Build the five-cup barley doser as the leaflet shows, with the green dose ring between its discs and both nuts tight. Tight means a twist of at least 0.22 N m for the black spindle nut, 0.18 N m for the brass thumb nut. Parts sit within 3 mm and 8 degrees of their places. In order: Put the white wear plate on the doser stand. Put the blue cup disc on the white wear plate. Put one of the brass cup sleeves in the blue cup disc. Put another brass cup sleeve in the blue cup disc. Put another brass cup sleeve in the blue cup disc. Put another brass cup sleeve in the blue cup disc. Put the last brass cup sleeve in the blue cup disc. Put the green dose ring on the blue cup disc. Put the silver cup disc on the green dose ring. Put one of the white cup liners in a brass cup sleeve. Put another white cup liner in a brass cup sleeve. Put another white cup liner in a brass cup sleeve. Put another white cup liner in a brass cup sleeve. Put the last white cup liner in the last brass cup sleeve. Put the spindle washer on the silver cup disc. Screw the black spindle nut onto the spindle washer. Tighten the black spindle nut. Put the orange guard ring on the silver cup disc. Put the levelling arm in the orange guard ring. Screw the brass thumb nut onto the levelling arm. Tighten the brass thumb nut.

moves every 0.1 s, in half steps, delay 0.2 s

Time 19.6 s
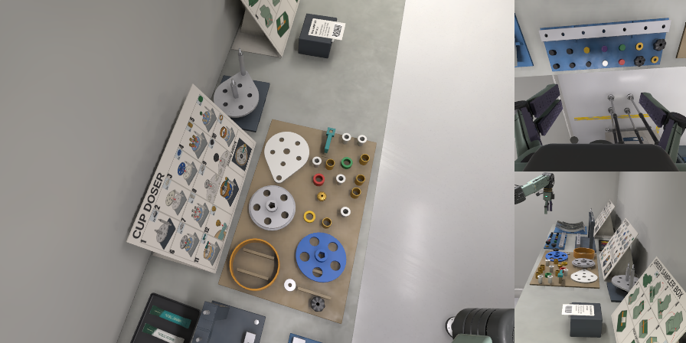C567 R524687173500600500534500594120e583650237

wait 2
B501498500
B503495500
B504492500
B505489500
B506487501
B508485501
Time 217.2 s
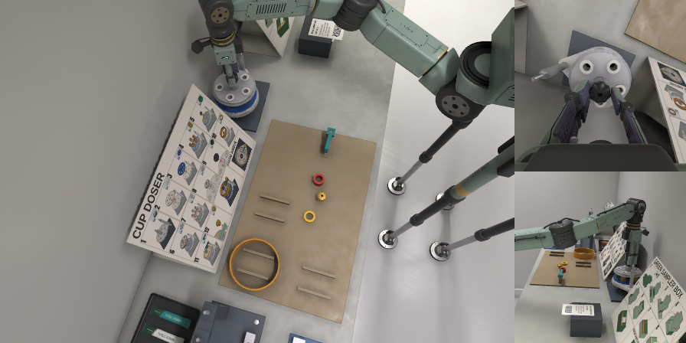C567 R469698408500600500508500400036e553661429

hold
hold
R500500500500548500500
R500500500500598500500e498498499
R502500501500618500500
R502500501500616500500e504488501
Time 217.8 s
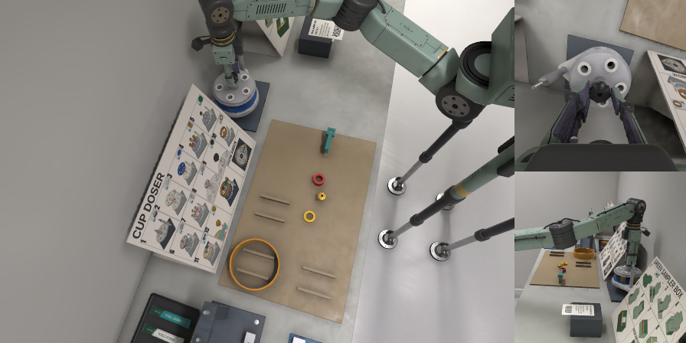C567 R469698408500600500472500404035e553661429

R502500501500616500500
R502500501500616500500
R500500500500618500500e501494498
R500500500500618500500
R500500500500618500500e503490499
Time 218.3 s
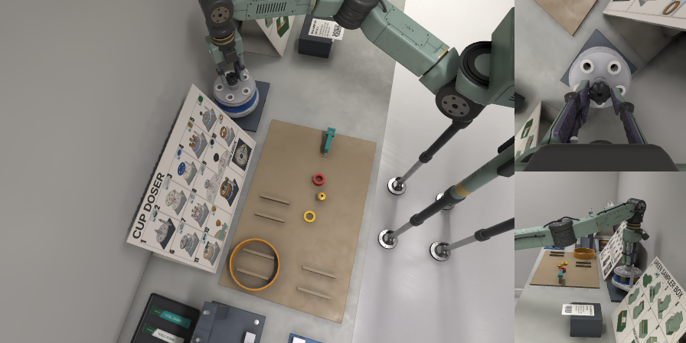C567 R469698408500600500405500468035e554660429

R500500500500616500500
R500500500500598500500
R500500500500578500500e507492500
R500500500499572502500
R500500500500568500500
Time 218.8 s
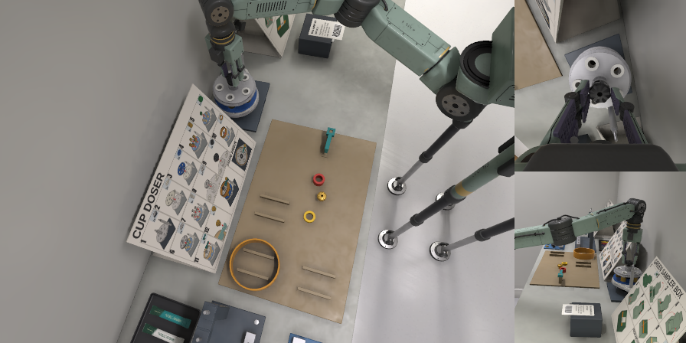C567 R469698409500600500426500567035e555658429

R500500500500550500500
R500500500500534500500
R498500499500526500500
R498500499500524500500e506492499
R498500499500524500500
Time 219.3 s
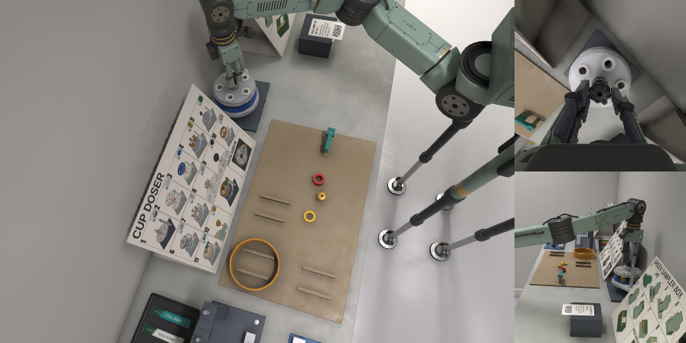C567 R469698409500600500460500592035e555657429

R500500500500524500500
R500500500499524502500
R498500499499524502500
R498500499500524500500
R498500499500524500500
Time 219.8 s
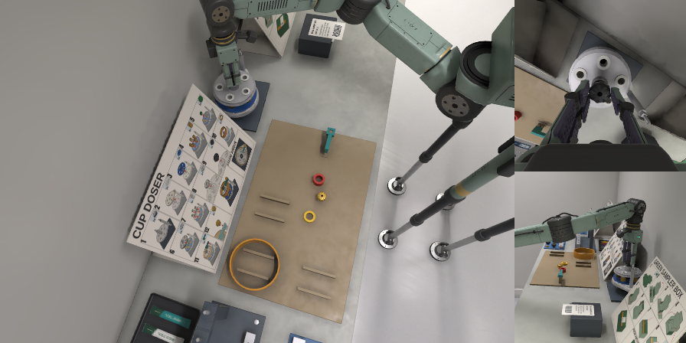C567 R469698409500600500479500598035e555656429

R498500499500524500500
R498500499500524500500
R498500499500524500500
R500500500500498500500
hold
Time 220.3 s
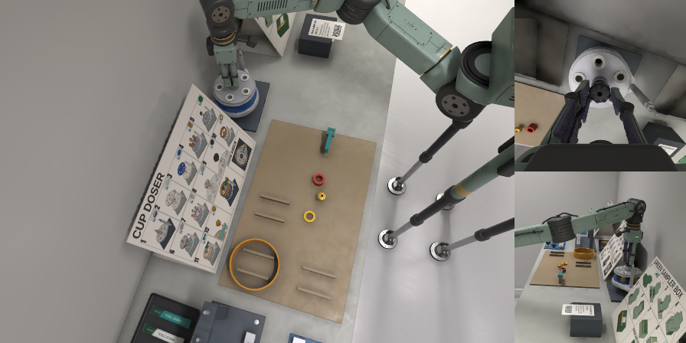C567 R469698409500600500502500600035e555656429

hold
hold
hold
R500500500500512500500
R500500500500528500500
R500500500500536500500
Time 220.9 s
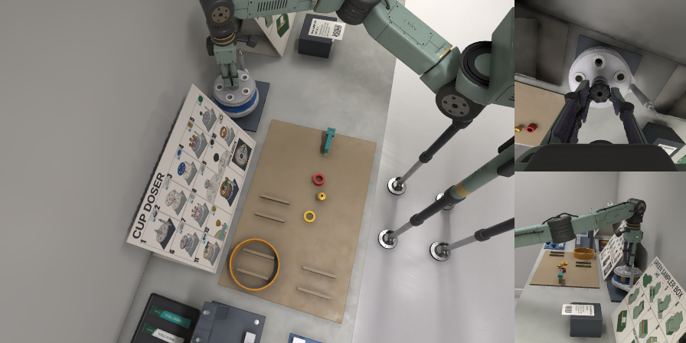C567 R469698409500600500498500600035e555657429

R500500500500536500500e501492498
R498500499500538500500
R498500499500536500500
R498500499500522500500
hold
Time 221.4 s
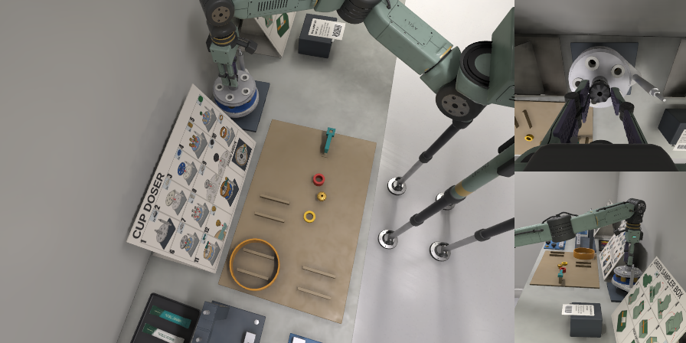C567 R470698409500600500532500595035e555656429

hold
R498500499500516500500
R498500499500528500500
R497500501499534502500
R497500501501532503500e504492501
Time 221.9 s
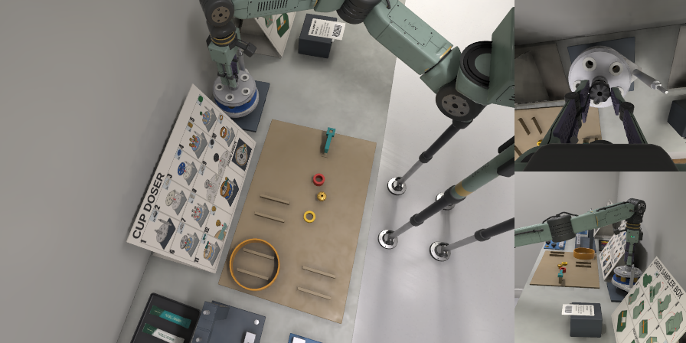C567 R470698408501600500544500590035e555656429

R497500501502520501500
hold
R497500501500504500500
hold
hold
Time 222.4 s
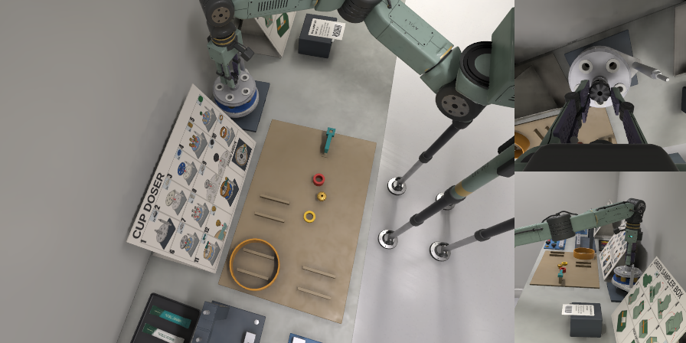C567 R470698408500600500556500583035e556655428

R497500501499514502500
R497500501499528502500
R497500501502534501500
R496500502502532501500
R498500503500520500490
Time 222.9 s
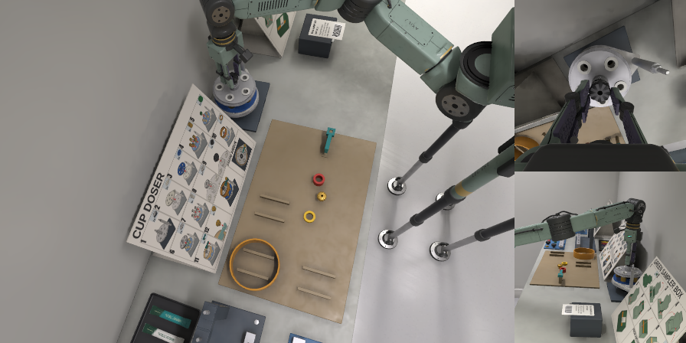C567 R470698408500600500569500573035e556655428

hold
hold
hold
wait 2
R500500500500500500500
hold
